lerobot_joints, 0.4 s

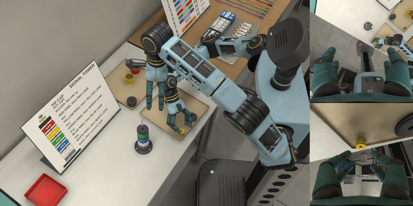R joints 46 40 -65 101 -84 80 14, 361 -49 65, -38 52 -77, -81 -59 0, 43, tips 18 -30 131, 19 30 131, -19 29 131, -19 -29 131. L joints 151 6 -134 55 -26 106 -57, 469 99 516, 0 0 -100, 0 -100 0, 112, tips 19 66 131, 19 -66 131, -19 -66 131, -19 66 131. Torso joints 709. Base. Camera 421 740 1331, 5 -58 -81, -100 -9 0
{"right_j1.pos": 45.9, "right_j2.pos": 39.8, "right_j3.pos": -64.5, "right_j4.pos": 101.0, "right_j5.pos": -84.5, "right_j6.pos": 79.6, "right_j7.pos": 13.8, "right_grip.pos": 39, "right_thumb_x.pos": 18.3, "right_thumb_y.pos": -29.9, "right_thumb_z.pos": 130.9, "right_index_x.pos": 18.6, "right_index_y.pos": 29.6, "right_index_z.pos": 131.2, "right_middle_x.pos": -18.6, "right_middle_y.pos": 29.1, "right_middle_z.pos": 131.1, "right_ring_x.pos": -18.6, "right_ring_y.pos": -29.0, "right_ring_z.pos": 131.1, "left_j1.pos": 151.0, "left_j2.pos": 6.2, "left_j3.pos": -133.8, "left_j4.pos": 54.9, "left_j5.pos": -25.7, "left_j6.pos": 106.2, "left_j7.pos": -56.8, "left_grip.pos": 100, "left_thumb_x.pos": 18.6, "left_thumb_y.pos": 66.1, "left_thumb_z.pos": 131.0, "left_index_x.pos": 18.6, "left_index_y.pos": -66.1, "left_index_z.pos": 131.0, "left_middle_x.pos": -18.6, "left_middle_y.pos": -66.1, "left_middle_z.pos": 131.0, "left_ring_x.pos": -18.6, "left_ring_y.pos": 66.1, "left_ring_z.pos": 131.0, "t1.pos": 708.9, "forward.pos": 0.0, "left.pos": 0.0, "turn_left.pos": 0.0}

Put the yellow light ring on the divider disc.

{"right_j1.pos": 43.8, "right_j2.pos": 38.4, "right_j3.pos": -66.3, "right_j4.pos": 98.8, "right_j5.pos": -86.8, "right_j6.pos": 76.9, "right_j7.pos": 12.1, "right_grip.pos": 32, "right_thumb_x.pos": 18.3, "right_thumb_y.pos": -25.4, "right_thumb_z.pos": 130.6, "right_index_x.pos": 18.6, "right_index_y.pos": 23.7, "right_index_z.pos": 130.0, "right_middle_x.pos": -18.6, "right_middle_y.pos": 23.7, "right_middle_z.pos": 130.0, "right_ring_x.pos": -18.6, "right_ring_y.pos": -23.6, "right_ring_z.pos": 130.0, "left_j1.pos": 151.0, "left_j2.pos": 6.3, "left_j3.pos": -133.8, "left_j4.pos": 55.0, "left_j5.pos": -25.7, "left_j6.pos": 106.2, "left_j7.pos": -56.8, "left_grip.pos": 100, "left_thumb_x.pos": 18.6, "left_thumb_y.pos": 66.1, "left_thumb_z.pos": 131.0, "left_index_x.pos": 18.6, "left_index_y.pos": -66.1, "left_index_z.pos": 131.0, "left_middle_x.pos": -18.6, "left_middle_y.pos": -66.1, "left_middle_z.pos": 131.0, "left_ring_x.pos": -18.6, "left_ring_y.pos": 66.1, "left_ring_z.pos": 131.0, "t1.pos": 709.0, "forward.pos": 0.0, "left.pos": 0.0, "turn_left.pos": 0.0}
